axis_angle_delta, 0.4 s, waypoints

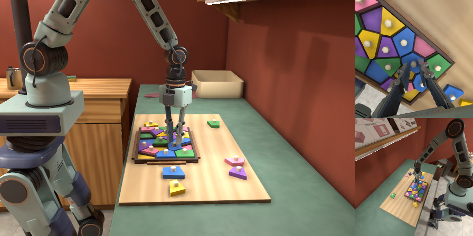R 441 -16 65, 0 0 -100, 81 -58 0, 23. Base. Camera 386 -1007 477, 6 94 -32, 100 -6 2

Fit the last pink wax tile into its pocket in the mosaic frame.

position: 6.4 -3.3 2.9; rotation: -0.05 -0.17 0.98 1.2; gripper: 3.4
base: 0.0 0.0 0.0
